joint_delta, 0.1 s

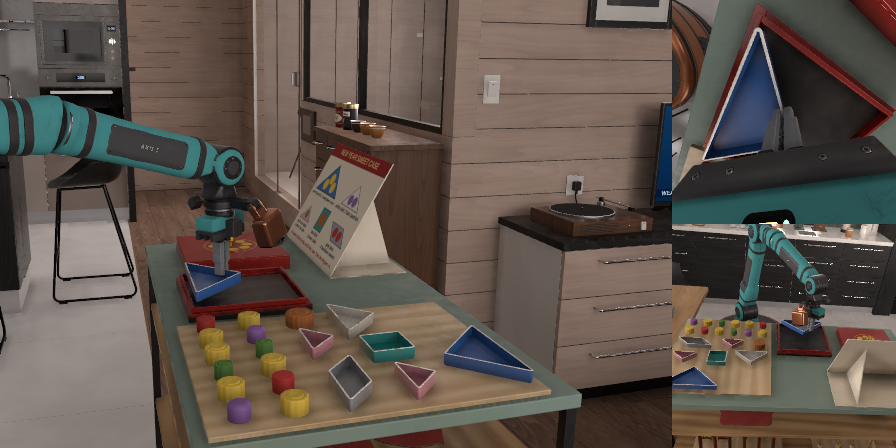R joints -42 11 95 0 74 75, 584 466 59, 0 0 -100, 55 83 0, 3. Camera 666 -1063 512, 10 97 -23, 99 -10 1

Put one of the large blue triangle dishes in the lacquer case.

R499501506499494501497
